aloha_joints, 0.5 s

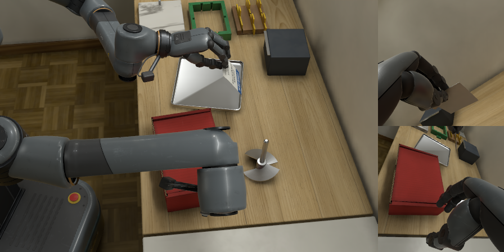R joints 81 32 -60 33 111 -86 -66, 698 -158 960, -12 -5 -99, 11 99 -6, 51, tips 17 13 124, 27 81 125, 6 81 125, -16 81 121. L joints 27 39 -42 109 -28 -75 77, 652 186 991, 62 21 -75, -71 -24 -66, 0, tips 16 -43 123, 24 -56 124, 6 -58 124, -13 -52 120. Torso joints 631. Base. Camera 760 -611 1774, -14 60 -79, 98 22 -1
[0.471, 0.684, -0.738, 1.909, -0.480, -1.304, 1.352, 0.00, 0.016, -0.043, 0.123, 0.024, -0.056, 0.124, 0.006, -0.058, 0.124, -0.013, -0.052, 0.120, 1.420, 0.552, -1.040, 0.578, 1.944, -1.493, -1.145, 0.54, 0.017, 0.013, 0.124, 0.027, 0.081, 0.125, 0.006, 0.081, 0.125, -0.016, 0.081, 0.121, 0.631, 0.000, 0.000, 0.000]

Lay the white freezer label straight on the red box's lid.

[0.632, 0.368, -0.928, 1.767, -0.628, -1.590, 1.355, 0.00, 0.018, -0.047, 0.122, 0.024, -0.053, 0.123, 0.006, -0.056, 0.123, -0.013, -0.052, 0.120, 1.421, 0.554, -1.039, 0.580, 1.945, -1.495, -1.143, 0.53, 0.017, 0.013, 0.124, 0.027, 0.081, 0.125, 0.006, 0.082, 0.124, -0.016, 0.082, 0.121, 0.630, 0.000, 0.000, 0.000]
